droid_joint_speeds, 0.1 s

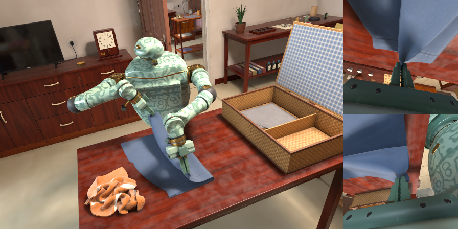R joints 107 39 -73 126 138 -85 3, 382 -31 954, -19 53 -83, -94 -34 0, 3. L joints 109 9 -93 52 97 -94 94, 755 117 867, 42 16 -90, -35 94 0, 4. Torso joints 169. Base. Camera 1505 112 1596, -86 -3 -51, 3 99 -10

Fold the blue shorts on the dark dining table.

[-0.22, 0.27, 0.03, 0.01, 0.01, -0.03, -0.30, 0.98, -0.05, -0.15, -0.01, -0.20, -0.10, 0.09, -0.04, 0.98, 0.000, 0.000, 0.000, 0.00]
